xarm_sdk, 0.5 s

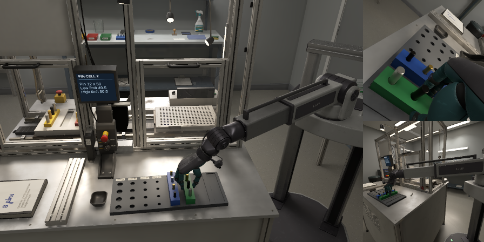R 777 -325 934, 2 1 -100, 69 -72 0, 28, tips 15 25 122, 21 68 123, 4 69 123, -13 69 120, -28 63 107. Base. Camera 1513 172 1718, -71 -51 -49, -60 80 2
arm.set_servo_cartesian([777.4, -325.3, 933.9, 179.8, -1.5, 43.9])
arm.set_gripper_position(255)
arm.move_thumb(15.0, 25.4, 121.8)
arm.move_index(20.7, 68.0, 123.3)
arm.move_middle(3.8, 68.7, 122.7)
arm.move_ring(-12.9, 69.0, 119.6)
arm.move_little(-27.8, 63.1, 107.5)
base.move(0.0, 0.0, 0.0)

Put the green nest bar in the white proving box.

arm.set_servo_cartesian([776.6, -325.2, 945.3, 179.9, -1.5, 43.7])
arm.set_gripper_position(123)
arm.move_thumb(16.4, 44.1, 115.4)
arm.move_index(20.6, 54.0, 120.0)
arm.move_middle(4.3, 62.3, 120.9)
arm.move_ring(-12.5, 64.9, 118.7)
arm.move_little(-27.8, 62.7, 107.5)
base.move(0.3, 0.1, 0.0)
